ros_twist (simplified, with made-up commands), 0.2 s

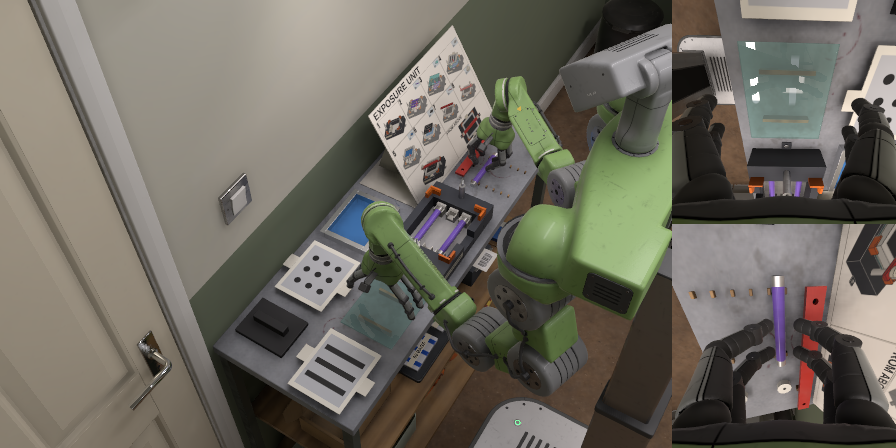R 466 -448 47, 19 0 -98, 98 0 19, 21, tips 19 -19 146, 18 19 147, -18 18 147, -18 -19 146. L 446 89 89, 0 0 -100, 100 0 0, 126, tips 18 82 142, 18 -81 143, -18 -81 143, -18 81 143. Base. Camera -134 942 1562, 41 -50 -76, -82 -56 -7

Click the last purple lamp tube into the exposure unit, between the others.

right_twist: {linear: {x: -0.003, y: 0.001, z: -0.073}, angular: {x: 0.00, y: 0.00, z: 0.00}}
right_gripper: {position: 0.021}
right_thumb: {thumb_x: 0.000, thumb_y: 0.000, thumb_z: 0.000}
right_index: {index_x: 0.000, index_y: 0.000, index_z: 0.000}
right_middle: {middle_x: 0.000, middle_y: 0.000, middle_z: 0.000}
right_ring: {ring_x: 0.000, ring_y: 0.000, ring_z: 0.000}
left_twist: {linear: {x: 0.000, y: 0.000, z: 0.000}, angular: {x: 0.00, y: 0.00, z: 0.00}}
left_gripper: {position: 0.126}
left_thumb: {thumb_x: 0.000, thumb_y: 0.000, thumb_z: 0.000}
left_index: {index_x: 0.000, index_y: 0.000, index_z: 0.000}
left_middle: {middle_x: 0.000, middle_y: 0.000, middle_z: 0.000}
left_ring: {ring_x: 0.000, ring_y: 0.000, ring_z: 0.000}
cmd_vel: {linear: {x: 0.000, y: 0.000}, angular: {z: 0.00}}
